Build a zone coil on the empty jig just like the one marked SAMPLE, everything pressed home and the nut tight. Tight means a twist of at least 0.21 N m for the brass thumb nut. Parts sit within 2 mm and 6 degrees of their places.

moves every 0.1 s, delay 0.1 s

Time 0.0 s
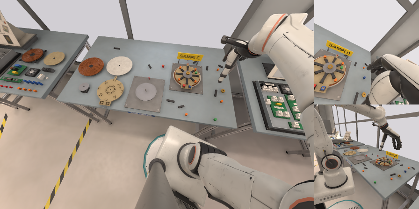C564 R590606352501600500543499590136t521485675i530648677m506649678r482650673l460647646e542526225 E526564

hold
R500502499
R500509499e500509500
R500517500e500518500
R500523500e500522500
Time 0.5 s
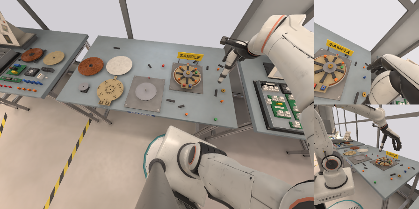C564 R590606352501600500543500590136t521485675i530648677m506649678r482650673l460647646e542526225 E526564

R500525500e500521500
R500523499e500521500
R501521499e500521500
R501519499e500521500
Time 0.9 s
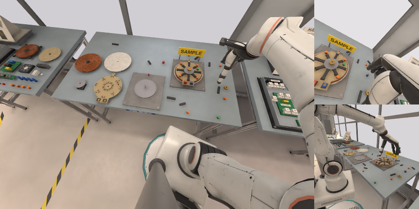C564 R590608352501600500543500590136t521484675i530648677m506649678r482650673l460647646e542526225 E526564

R500517499e500521499
R500510500e499518499
hold
hold
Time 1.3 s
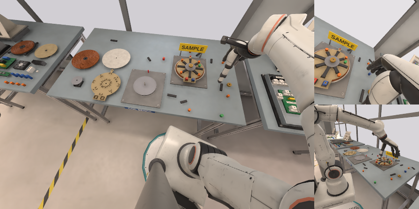C564 R590605352501600500543499590136t521484675i530648677m506649678r482650673l460647646e542526225 E526564

hold
hold
hold
B500501500
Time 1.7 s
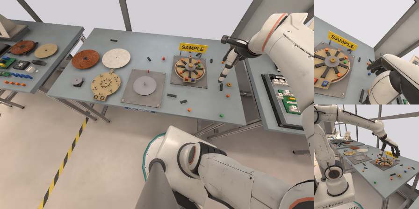C564 R590606352501600500543499590136t521485675i530648677m506649678r482650673l460647646e542526225 E526564

B500506501
B499512503
B498519505
B498525506
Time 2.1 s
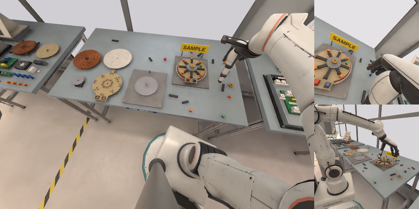C564 R590606352500600500543500590136t521485675i530648677m506649678r482650673l460647646e542526225 E526564

B498531507
B497537508
B497542510
B496547511
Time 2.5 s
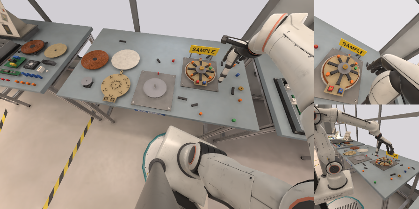C564 R590606352500600500543499590136t521484675i530648677m506649678r482650673l460647646e541526225 E526564

B496552512
B496557513
B495561514
B495564515
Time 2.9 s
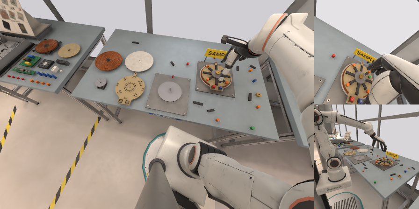C564 R590606352500600500543500590136t521485675i530648677m506649678r482650673l460647646e542526225 E526564

B494567516
B494569516
B494571517
B494572517
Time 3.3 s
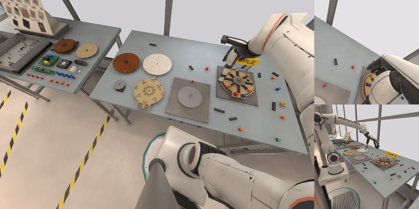C564 R590606352500600500543499590136t521485675i530648677m506649678r482650673l460647646e542526225 E526564

B494573517
B494573517
B494572517
B494572517
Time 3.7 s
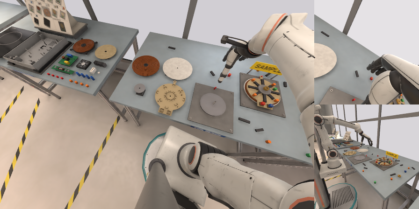C564 R590606352500600500543500590136t521484675i530648677m506649678r482650673l460647646e542526225 E526564

B495569516
B495568516
B495565515
B495562514
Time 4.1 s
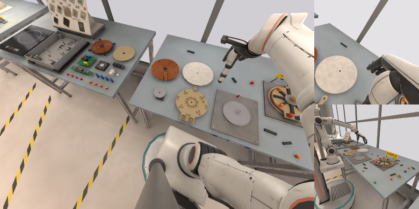C564 R590606352501600500543500590136t521484675i530648677m506649678r482650673l460647646e542526225 E526564

B495558513
B495553513
B496549512
B497544510
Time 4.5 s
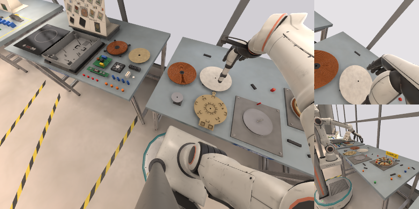C564 R590606352501600500543499590136t521484675i530648677m506649678r482650673l460647646e542526225 E526564

B497539509
B497533508
B498527506
B499521505
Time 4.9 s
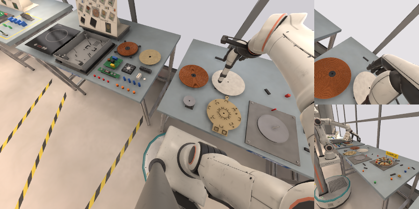C564 R590606352501600500543499590136t521484675i530648677m506649678r482650673l460647646e542526225 E526564

B499515504
B499508502
hold
hold
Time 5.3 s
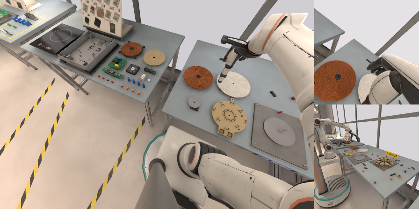C564 R590606352501600500543499590136t521484675i530648677m506649678r482650673l460647646e542526225 E526564

hold
hold
R506499500500505499500t500502501i500498501m500498500r500498500l500499501
R512500500500511497500t500507501i500493501m500492500r500492500l500495503
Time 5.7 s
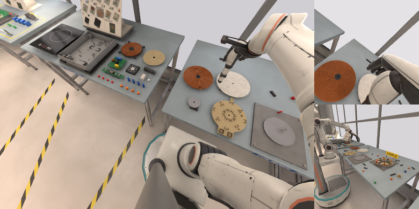C564 R591606352501600500546499589136t521485675i530648677m506649678r482649673l460647646e542526225 E526564

R518502500500517496500t500511501i500488501m500488500r500488500l500492504
R523504500499521494500t500514500i500492499m500488500r500488500
R526506502499523493500t500512500i500496498m500488500r500488500l501493503
R527508503498524493500t500512500i500494499m500488500r500488500
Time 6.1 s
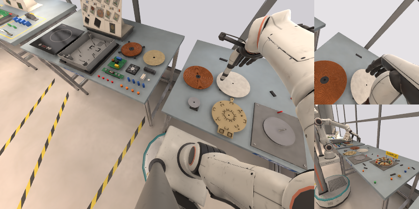C564 R600607352508600498570496572111t522501676i530635678m506633678r482633673l460638651e544525230 E526564

R527509503498524493500t500513500i500488500m500488500r500488500l500495502
R527510502497524493500t500513500i500488500m500488500r500488500l500493503
R527511502496523493500t500511500i500488500m500488500r500489500l500488503
R527513503496523493500t500503500i500490500m500495500r500495500l500488502
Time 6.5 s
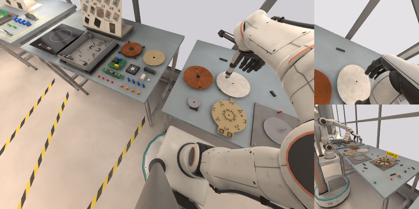C564 R612612353514599491590491542080t522517676i530620678m506617678r482617673l461627654e549525244 E526564

R527515503496523494500t500502500i500495500m500496500r500496500
R528516502495524495500i500499500m500499500r500498500l500494500
R528517502494524495500t500513499i500495499m500495499l500496500
R528518502494524496500t499500500i500499500m500499500
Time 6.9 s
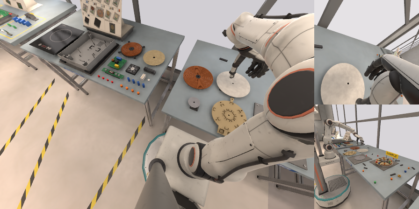C564 R624618353515597479599487509070t522522676i530614678m506613678r482614673l461617655e555528264 E526564

R529519502494524496500t500510499i500493500m500497500
R529520502494524497500t500495500i500501500m500501500
R528521502494523497500
R527521501494522498500i500503500m500502500
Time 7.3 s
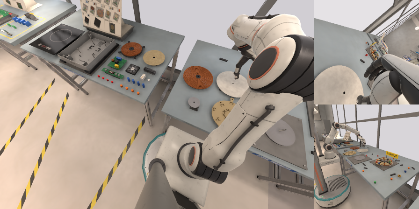C564 R636626354509594467595482475068t521522676i530612678m506612678r482614673l461616655e564540286 E526564

R521519500495517499500
R514514500496511499500
R507507499498506499500
hold
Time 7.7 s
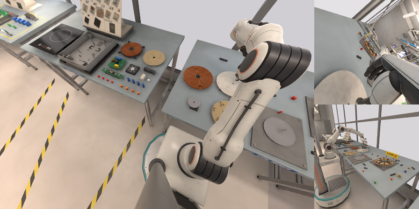C564 R642632354503592461588479458071t521520676i530613678m506613678r482614673l461616655e571550297 E526564

hold
hold
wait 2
R500498499
R500498498
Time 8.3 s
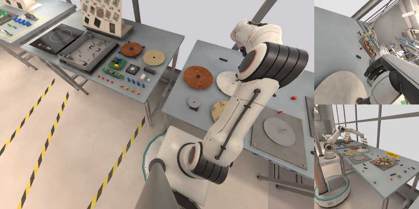C564 R642632354503592461588479458071t521520676i530613678m506613678r482614673l461616655e571550297 E526564

hold
hold
hold
E492496
E468484
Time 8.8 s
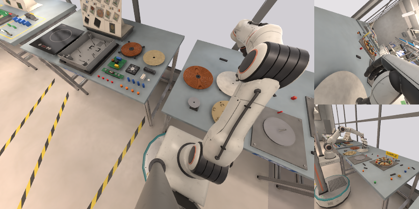C564 R642632354503592461588479458071t521520676i530613678m506613678r482614673l461616655e571550297 E526564

E436467
E407453
E393446
E400449
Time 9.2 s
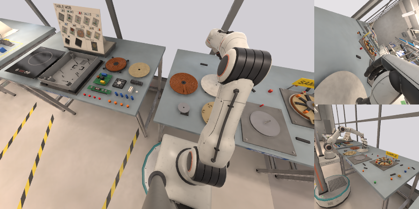C556 R603635386514592463596479484071t521520676i530613678m506613678r482614673l461616655e550553311 E510556

E426462
hold
hold
hold
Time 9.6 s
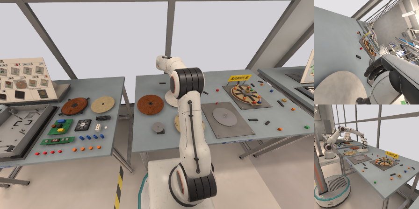C547 R550639407524592469597479514071t521520676i530613678m506613678r482614673l461616655e522557320 E493547

hold
hold
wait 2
R500507499
R500515500
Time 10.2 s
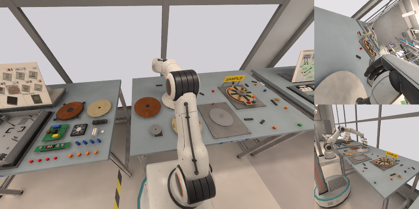C547 R548639408525592470597479515071t521520676i530613678m506613678r482614673l461616655e521557321 E492547

R499517500
R500513499
R501508499
R502505500
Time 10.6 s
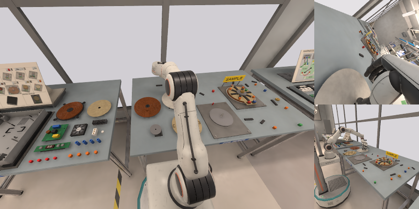C547 R547646408525592469597479515071t521520676i530613678m506613678r482614673l461616655e520559323 E492547

R506502500
R510501500
R514501500
R516500501t502501501
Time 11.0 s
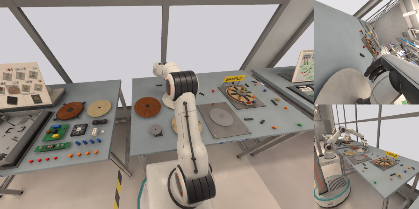C547 R549647409525592469597479515072t520519676i530613678m506613678r482614673l461616655e521559323 E492547

R516500501
R513500501
R508501500
Rt503502500
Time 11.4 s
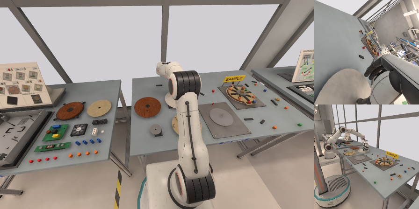C547 R556647410524592469597480515072t520519677i530613678m506613678r482614673l461616655e524559323 E492547

hold
hold
R502500497505498500500
R503500495510497501500t504502500
